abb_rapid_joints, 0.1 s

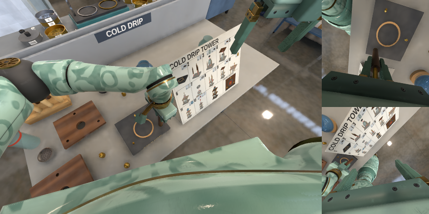R joints 124 72 -84 129 -117 137 19, 350 -306 1100, 0 0 -100, -18 -98 0, 110. L joints 87 2 -98 105 -137 102 6, 341 -61 845, 0 -1 -100, 92 40 0, 21. Torso joints 279. Base. Camera 152 -15 1294, 45 -11 -89, -24 -97 0
T_ROB_R: MoveAbsJ [124.4,72.2,-84.4,128.5,-116.8,136.6,19.3], vmax, fine, tool0;
T_ROB_R: g_MoveTo 110.0;
T_ROB_L: MoveAbsJ [87.2,2.2,-98.2,105.4,-136.6,102.3,6.2], vmax, fine, tool0;
T_ROB_L: g_MoveTo 21.2;
Set_torso [278.6];
Set_base [0.0,0.0,0.0];

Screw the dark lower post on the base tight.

T_ROB_R: MoveAbsJ [124.3,72.2,-84.4,128.5,-116.9,136.5,19.3], vmax, fine, tool0;
T_ROB_L: MoveAbsJ [90.8,1.6,-101.6,105.1,-131.2,96.8,-19.7], vmax, fine, tool0;
T_ROB_L: g_MoveTo 12.1;
Set_base [-0.1,0.1,0.0];
